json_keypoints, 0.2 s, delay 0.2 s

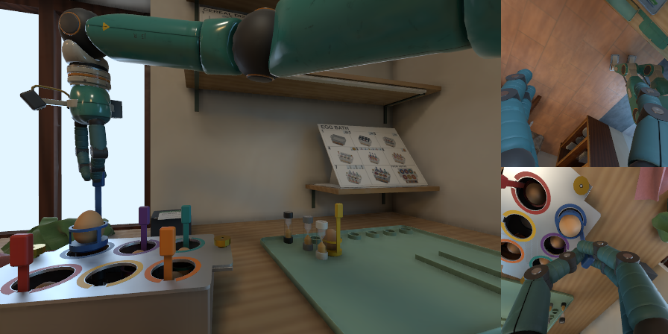R 629 -140 219, 9 -6 -99, 100 2 9, 0, tips 0 -7 144, 12 -1 143, -12 11 146. L 246 470 242, 0 0 -100, 0 -100 0, 126, tips 0 75 145, 12 -74 147, -12 -74 147. Base. Head -46 0. Camera 167 -65 230, 70 -72 0, -72 -70 0
{"right": {"points": [618.0, -133.3, 338.3, 618.6, -140.5, 218.1, 638.5, -140.0, 219.9], "thumb": [0.0, -7.1, 144.4], "index": [11.5, -0.9, 142.6], "middle": [-11.5, 10.6, 146.3]}, "left": {"points": [245.3, 470.4, 362.4, 245.6, 397.2, 242.5, 245.7, 543.3, 242.3], "thumb": [0.0, 75.1, 145.4], "index": [11.5, -74.0, 146.6], "middle": [-11.5, -74.0, 146.6]}, "base": [0.0, 0.0, 0.000], "head": [-0.802, 0.000]}

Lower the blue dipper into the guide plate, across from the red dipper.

{"right": {"points": [617.8, -133.1, 331.2, 618.4, -140.3, 211.0, 638.3, -139.8, 212.8], "thumb": [0.0, 10.3, 135.0], "index": [11.5, -8.3, 138.0], "middle": [-11.5, -11.6, 135.0]}, "left": {"points": [245.2, 470.5, 362.3, 245.6, 397.3, 242.4, 245.6, 543.4, 242.3]}}
